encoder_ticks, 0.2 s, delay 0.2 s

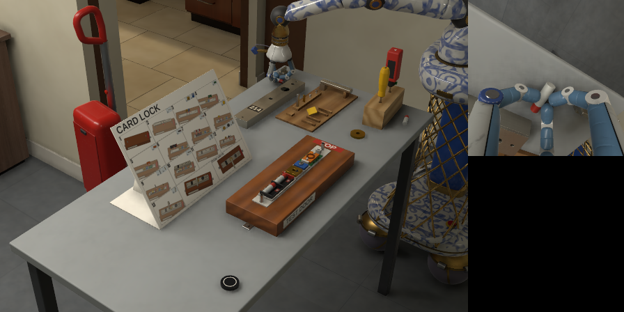R joints 47 73 -19 42 20 67 117, 440 -519 6, 0 0 -100, -100 -3 0, 12, tips 0 -17 133, 9 8 131, -10 8 131. Torso joints 580. Base. Camera 2253 713 1151, -65 -51 -56, -62 78 0
2585,2874,1830,2525,2272,2815,3384,12,0,-17,133,9,8,131,-10,8,131,580,0,0,2048

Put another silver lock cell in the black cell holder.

2582,2847,1827,2533,2270,2833,3383,0,0,-10,129,5,3,128,-7,4,128,580,0,0,2048
